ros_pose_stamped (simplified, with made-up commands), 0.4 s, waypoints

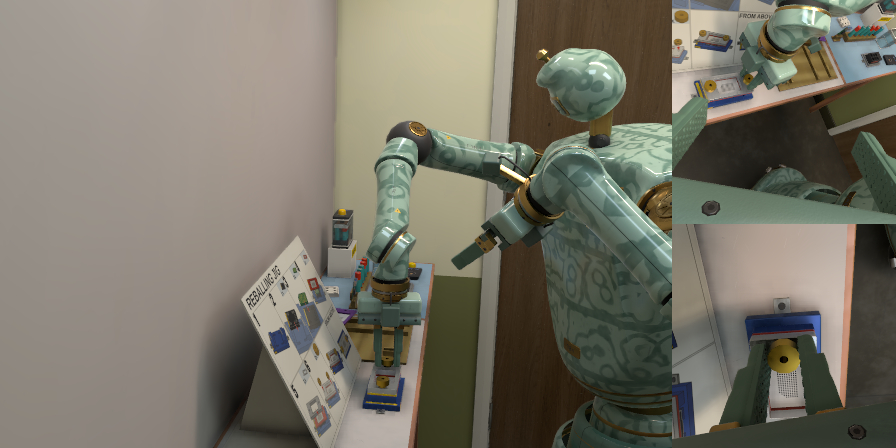R 527 -5 763, 0 0 -100, -97 22 0, 22. L 438 181 1025, 24 -76 -60, -79 -52 34, 110. Camera 911 1238 1307, -22 -95 -22, -98 22 2
right_pose: {position: {x: 0.5269, y: -0.0049, z: 0.7629}, orientation: {x: 0.623, y: -0.782, z: 0.000, w: 0.001}}
right_gripper: {position: 0.0222}
left_pose: {position: {x: 0.4380, y: 0.1812, z: 1.0251}, orientation: {x: 0.819, y: -0.360, z: 0.295, w: 0.336}}
left_gripper: {position: 0.1100}

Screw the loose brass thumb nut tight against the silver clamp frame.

right_pose: {position: {x: 0.5269, y: -0.0065, z: 0.7619}, orientation: {x: 0.583, y: -0.812, z: 0.001, w: 0.001}}
right_gripper: {position: 0.0372}
left_pose: {position: {x: 0.4383, y: 0.1808, z: 1.0250}, orientation: {x: 0.819, y: -0.360, z: 0.295, w: 0.336}}
